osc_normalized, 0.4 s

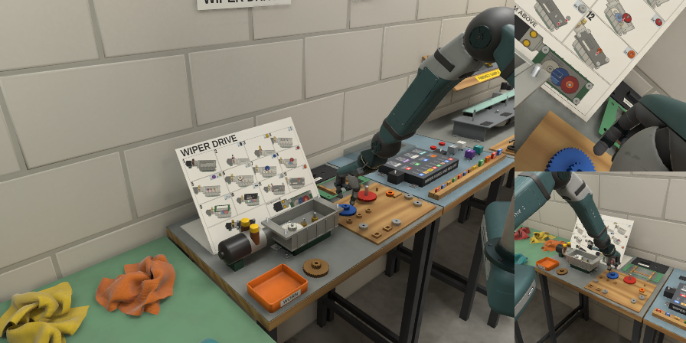R 387 528 905, 0 1 -100, 55 83 1, 19, tips 15 23 125, 15 71 125, 7 43 74. Base. Camera -648 315 1472, 82 40 -41, 43 -90 -4

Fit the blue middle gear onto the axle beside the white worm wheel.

[0.001, 0.002, -0.096, 0.000, 0.000, 0.000, 0.77, 0.007, 0.044, 0.002, 0.004, -0.025, 0.007, 0.000, 0.000, 0.000, 0.000, 0.000, 0.000]
